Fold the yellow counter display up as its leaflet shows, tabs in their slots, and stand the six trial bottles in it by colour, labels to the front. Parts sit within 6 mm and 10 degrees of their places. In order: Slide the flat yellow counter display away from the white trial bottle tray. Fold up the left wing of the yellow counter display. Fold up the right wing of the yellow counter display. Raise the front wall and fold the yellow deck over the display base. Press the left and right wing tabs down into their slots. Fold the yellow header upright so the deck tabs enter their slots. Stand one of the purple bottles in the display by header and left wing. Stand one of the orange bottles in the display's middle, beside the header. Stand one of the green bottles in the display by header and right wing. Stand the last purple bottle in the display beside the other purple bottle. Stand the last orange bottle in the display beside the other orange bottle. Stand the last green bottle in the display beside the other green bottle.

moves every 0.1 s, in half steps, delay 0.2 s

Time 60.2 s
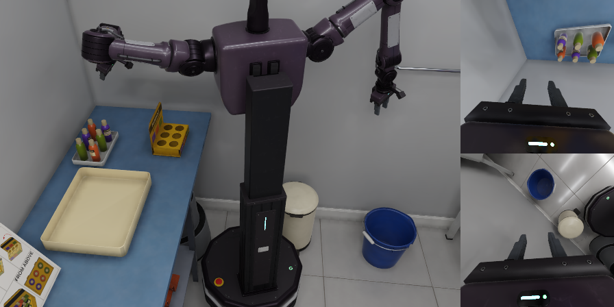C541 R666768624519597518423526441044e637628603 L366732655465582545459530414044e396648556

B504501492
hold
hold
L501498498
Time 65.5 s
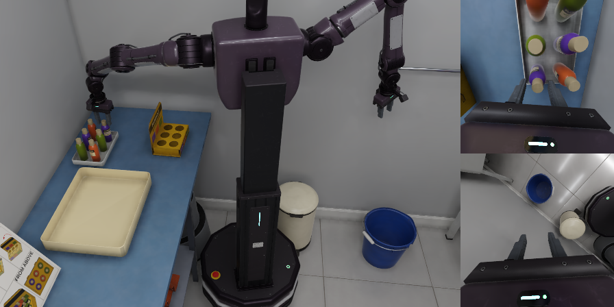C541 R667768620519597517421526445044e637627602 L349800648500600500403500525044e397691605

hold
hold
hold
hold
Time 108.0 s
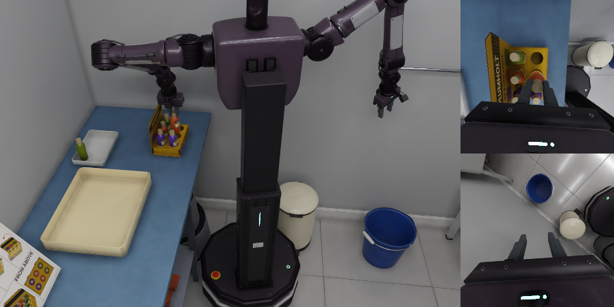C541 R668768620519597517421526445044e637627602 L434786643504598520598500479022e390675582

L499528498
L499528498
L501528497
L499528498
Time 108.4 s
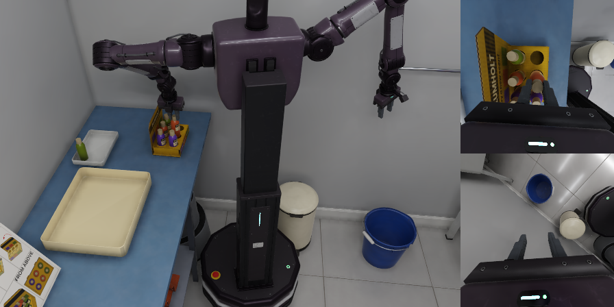C541 R668768620519597517421526445044e637627602 L434791643505598520598500479022e390677586

L498526496
L498524496
L501520497500500500510
L499510498500500500508
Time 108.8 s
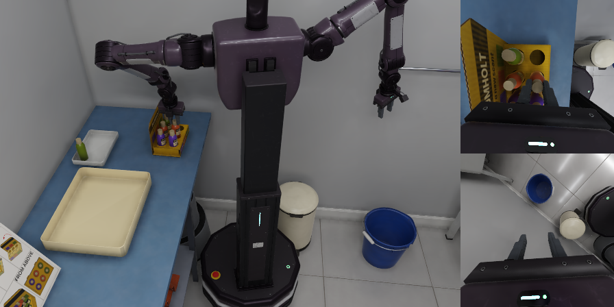C541 R668768620519597517421526445044e637627602 L434799643504598520598500479022e391679589

hold
hold
hold
hold
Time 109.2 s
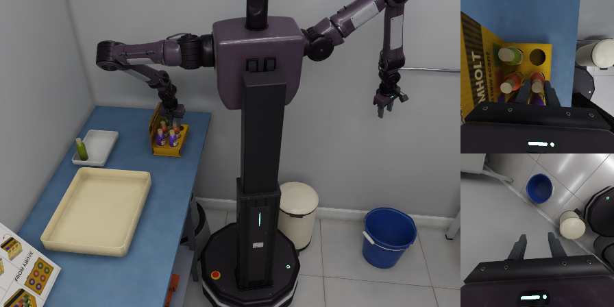C541 R668768620519597517421526445044e637627602 L434800643504598520598500479030e391680590

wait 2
L500500500
hold
L502500499
hold
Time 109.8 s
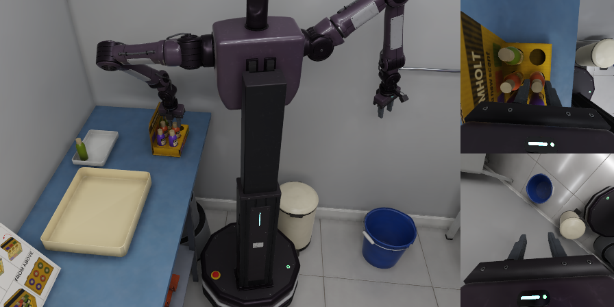C541 R668768620519597517421526445044e637627602 L434800644504598520598500479030e391680590

hold
L498446496498500501500
L497394497496498502500
L483382496496494500500
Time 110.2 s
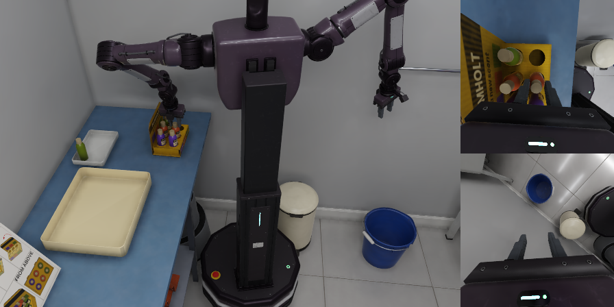C541 R668768620519597517421526445044e637628602 L434799643504598519598500479030e391678588

L464396494495488498514
L428440495493486499500
L393488495493486499500
L378512495493486499500
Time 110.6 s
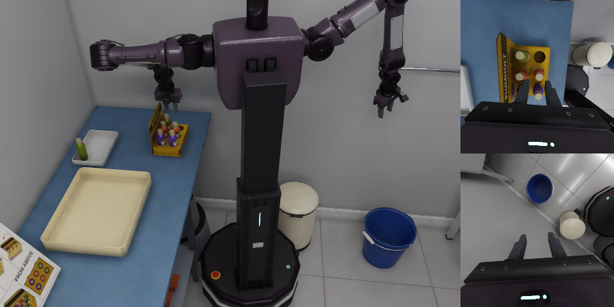C541 R668768620519597517421526445044e637628602 L429775643504598517599499485030e390673574

L375516494494486501500
L376516491494486501500
L379516488496486500500
L380514485496486500500
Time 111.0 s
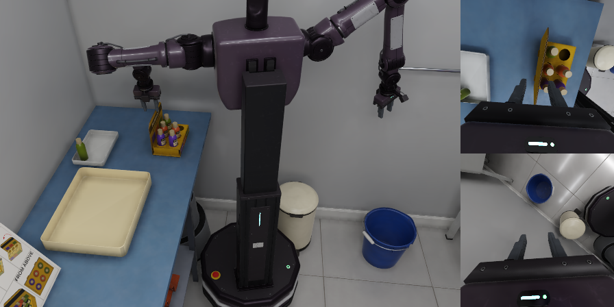C541 R667768621519597517421526445044e637628602 L402778642503599512600498496044e390672570

L382514480494486501500
L382516471495486502500
L384518464496486502500
L387516456496486502500
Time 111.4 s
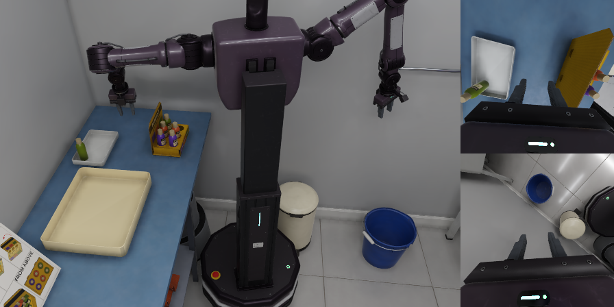C541 R668768620519597517421526445044e637627602 L375781638502600508600497507044e390673572

L391516450495486502500
L394516442495486502500
L395516435495486502500e499514546
L398514431495486502500
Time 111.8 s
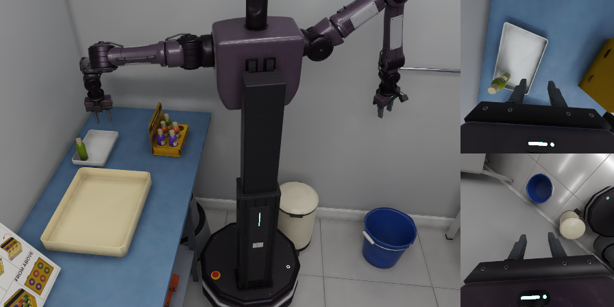C541 R667768620519597517421526445044e637627602 L350786628501600504598498517044e390676579

L405510439496486502500
L445508459496492502500
L483500486
hold
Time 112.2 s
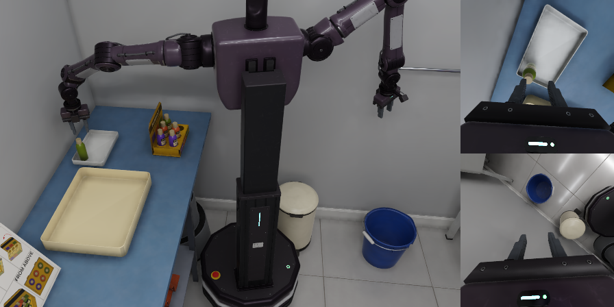C541 R667768620520597517421526445044e637627602 L328789614501600500596499527044e391682590

hold
L502498499
hold
L500510500
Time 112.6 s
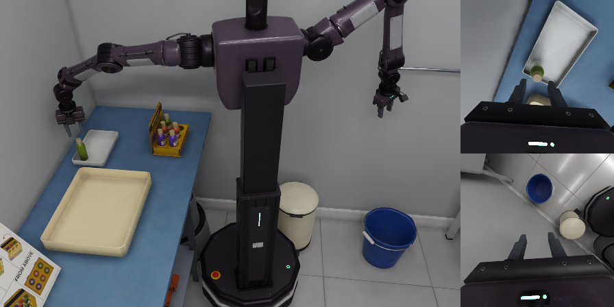C541 R667768620519597517421526445044e637627602 L328789614500600500596500527044e391682590

L499530498
L501544497
L502548499501500502500
L502536499
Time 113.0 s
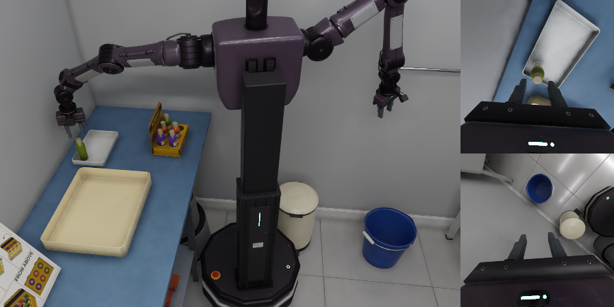C541 R667768620520597517421526445044e637627602 L327795614500600500596500527044e393687593

L501516497
hold
hold
L502496499500500500466
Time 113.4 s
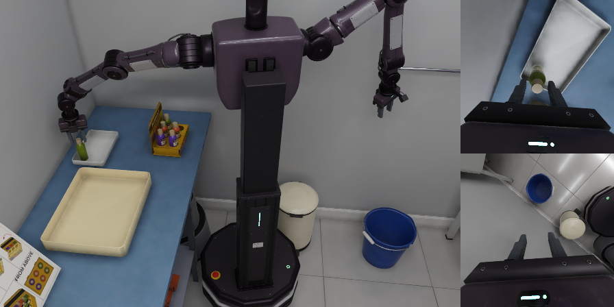C541 R667768620520597517421526445044e637627602 L327800614500600500596500527044e394692595

hold
hold
hold
hold
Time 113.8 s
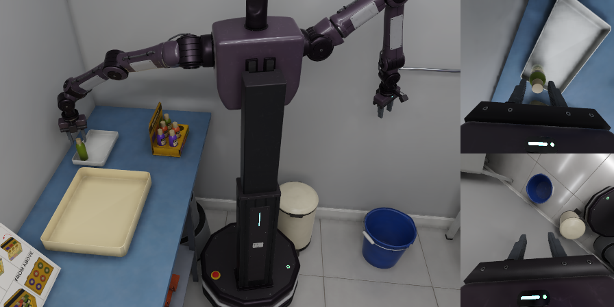C541 R667768620520597517421526445044e637627602 L327800614500600500596500527042e394692595

L503498497
hold
hold
hold
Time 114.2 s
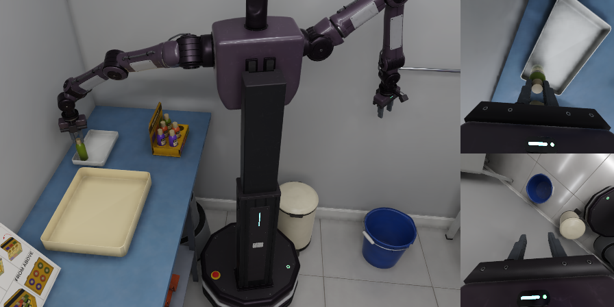C541 R667768620520597517421526445044e637627602 L327800614500600500596500527022e394691594

hold
hold
hold
L504498498
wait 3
L502446499500516500500
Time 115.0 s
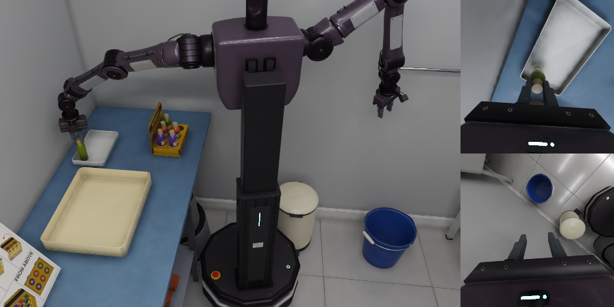C541 R667768620520597517421526445044e637627602 L328800614500600500596500527022e394691594

L509402505500532500500
L537410525502538499500
L568444551499540498500
L583474569499540498500
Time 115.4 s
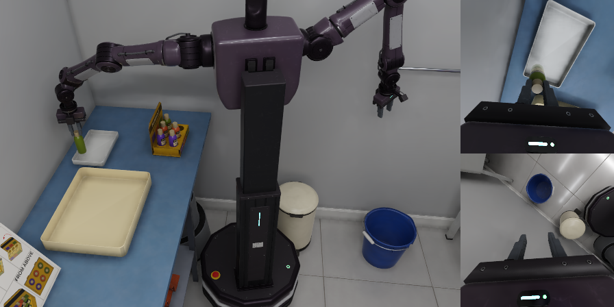C541 R667768620520597517421526445044e637627602 L330786617499600501600501508022e390678586

L586492580500540500500
L586500580500538500500
L587500578500538500500
L586500576502538499500
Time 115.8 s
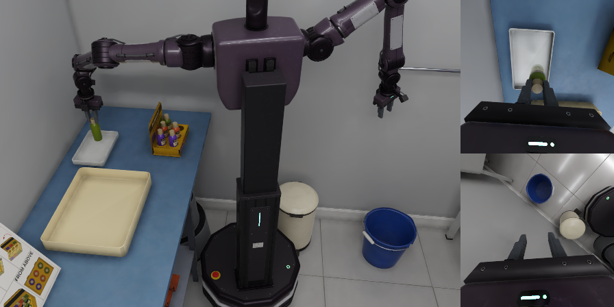C541 R667768621520597517421526445044e637627602 L351783636499600500597501474022e390674585

L587500578502538499500
L587500578500538500500
L587500578500538500500
L587500578499538498500
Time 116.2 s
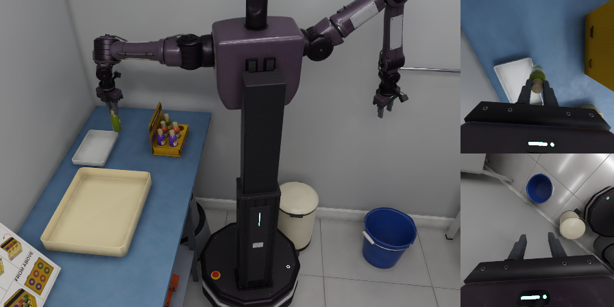C541 R667768620520597517421526445044e637627602 L370784654499600500585501447022e391675593

L584500577500540500500
L584500577500538500500
L586500576502538499500
L589500572502538499500
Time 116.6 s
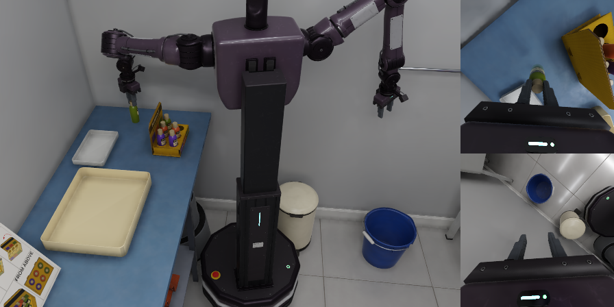C541 R667768621520597517421526445044e637627602 L387784670500600500568500426022e395676607

L592500565500538500500
L600500544500538500500e535496559
L610498517500538500500
L612496492500538500500
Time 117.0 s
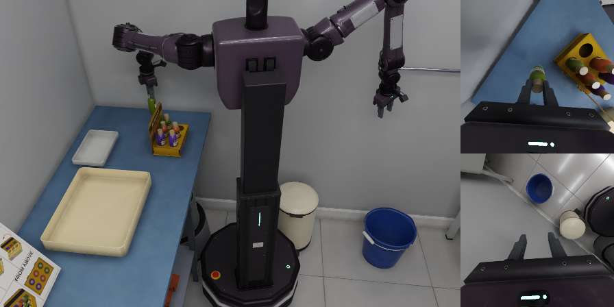C541 R668768621519597517421526445044e637627602 L408785684500600500543500410022e403676621

L607498470500538500500
L583500440502538499500
L556500410499538498500
L535500391499538498500
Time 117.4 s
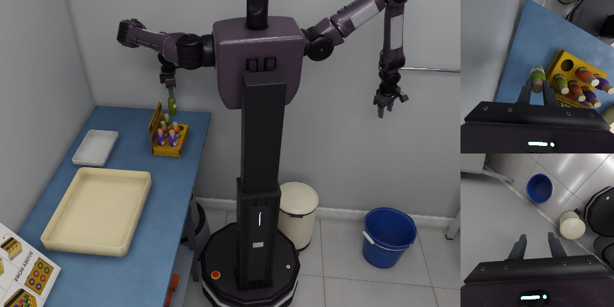C541 R668768621519597517421525445044e637627602 L431785678499600501514501401022e403674622

L519498393500536500500
L508498433500522500500
L504500479
hold
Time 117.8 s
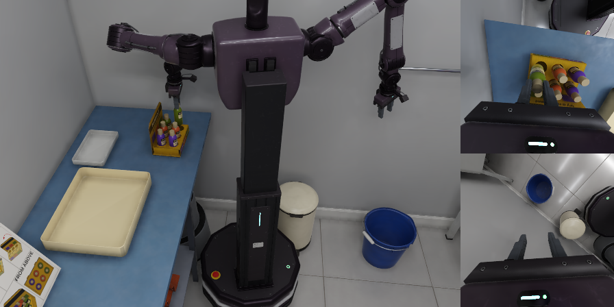C541 R668768620519597517421526445044e637627602 L437785658499600501489501401022e397674610

hold
L497498499
hold
L498502495
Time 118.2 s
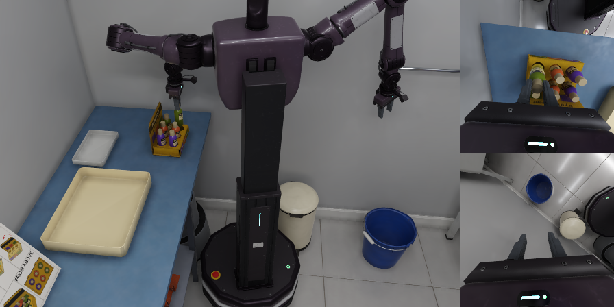C541 R668768621519597517421525445044e637628602 L437785658499600500489500401022e397674611

L497514493499500498500
L498524495
L498526496
L499528498
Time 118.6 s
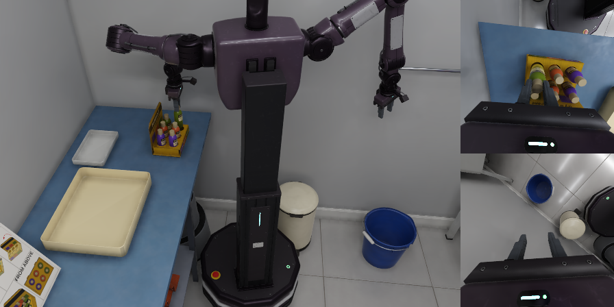C541 R668768620519597517421526445044e637627602 L436788657500600500489500401022e397675611

L499528498
L498528496
L499528498e509508516
L499526498
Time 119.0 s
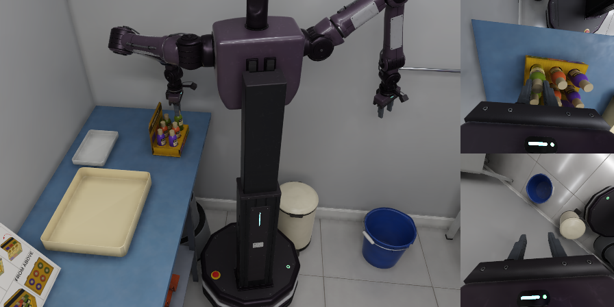C541 R668768621519597517421525445044e637627602 L436795657500600500489500401022e398678613

L499520498
L499514498500500500510
L499506498500500500508
hold
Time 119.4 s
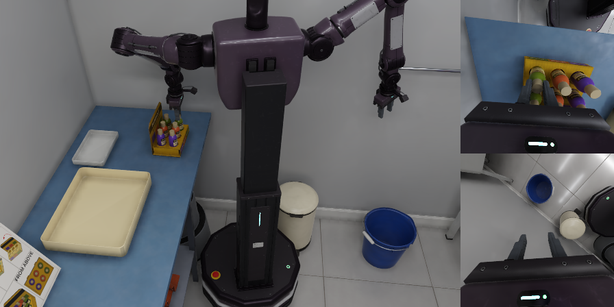C541 R668768621519597517421526445044e637627602 L436800657500600500489500401022e400680616

hold
hold
hold
hold
hold
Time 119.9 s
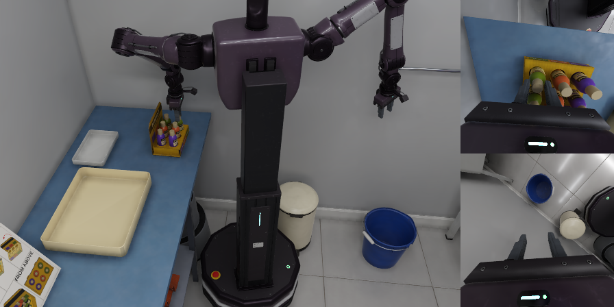C541 R668768620519597517421526445044e637627602 L436800657500600500489500401030e400680616

hold
hold
L497500497
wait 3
L503452497
L511408500500500500514
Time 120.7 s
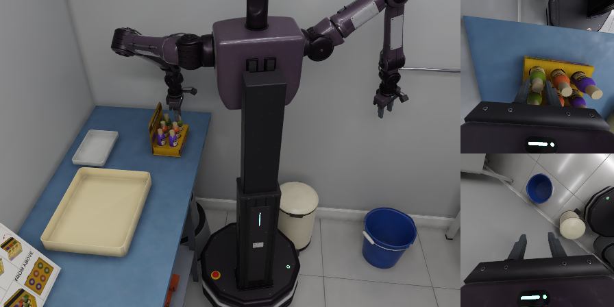C541 R668768620519597517421525445044e637627602 L436799657500600499489499401030e400680616

L526406519501500506500
L540426541501500513500
L550444565503500516500
L558458582502500519500e575482600
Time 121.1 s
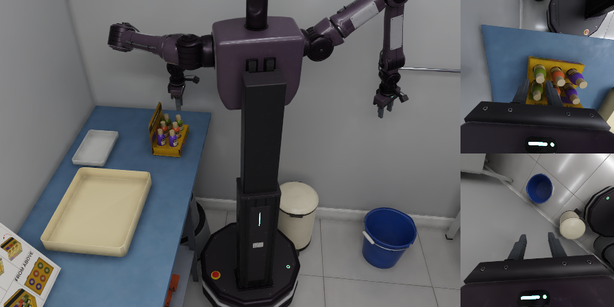C541 R667768620519597517421526445044e637627602 L441782662496600501489500401044e400673617

L562464586503500521500
L558466577504500518500
L535478544503500512500
L508490509
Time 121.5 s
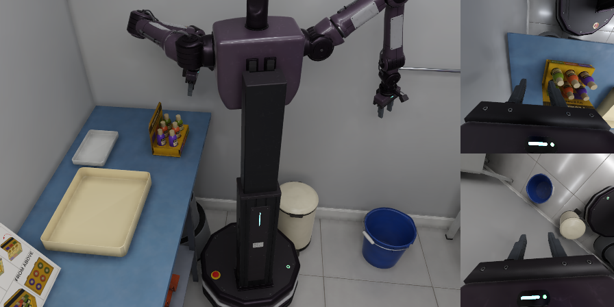C541 R668769621519597517421525445044e637627602 L455773681481598503489500401044e418670637

L493498494
hold
hold
hold
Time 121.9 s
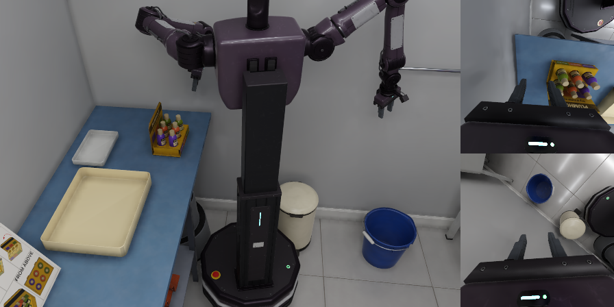C541 R668768620520597517421526445044e637627602 L456772682479598503489501401044e420669639

L503500501
L500500500
hold
hold
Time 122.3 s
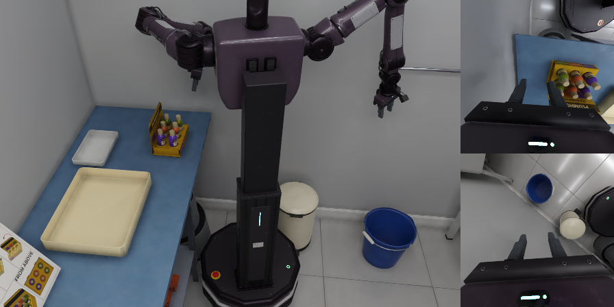C541 R668769621519597517421525445044e637627602 L456772683479598503489501401044e420669639

hold
hold
hold
hold
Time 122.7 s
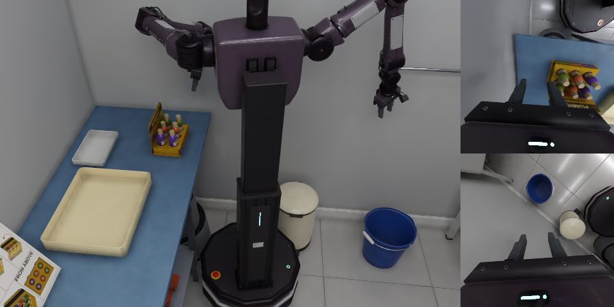C541 R668768620519597517421526445044e637627602 L456773682479598503489501401044e420669639

hold
hold
hold
hold
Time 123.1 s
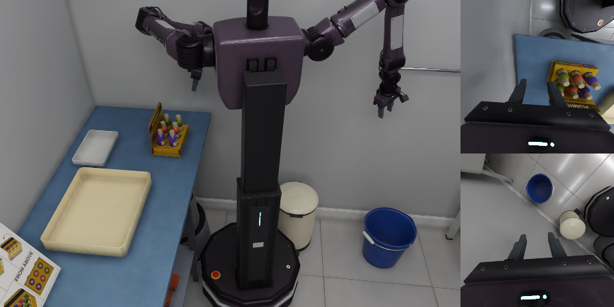C541 R668768621519597517421525445044e637627602 L456773682479598503489501401044e420669639

hold
hold
hold
hold
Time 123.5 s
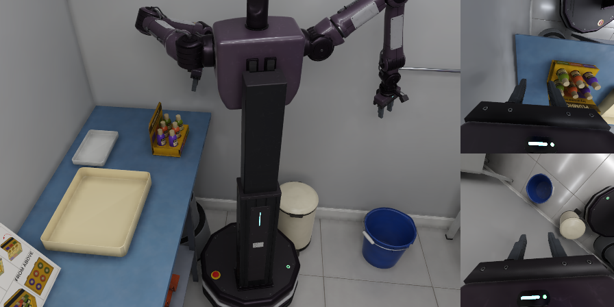C541 R668768620519597517421525445044e637627602 L456773682479598503489501401044e420669639

hold
hold
hold
hold
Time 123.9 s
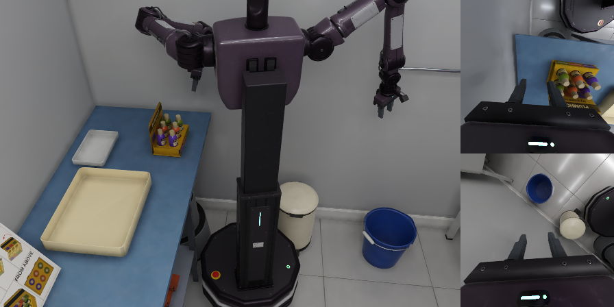C541 R668768621519597517421525445044e637627602 L456773682479598503489501401044e420669639

done
